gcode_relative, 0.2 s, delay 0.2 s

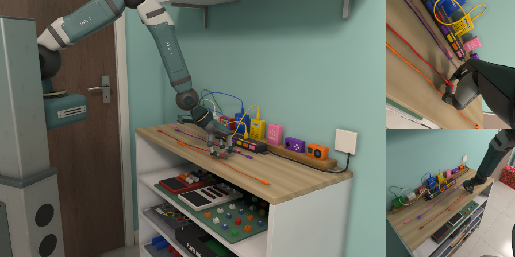R 353 -473 10, -17 -23 -96, 79 -61 0, 4, tips 18 33 106, 18 60 108, 6 43 64. Base. Camera -671 -816 376, 89 39 -24, 41 -91 1

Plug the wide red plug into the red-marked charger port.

G91 G1 X1.6 Y-2.5 Z7.7 A0.0 B0.0 C0.0 S0.0
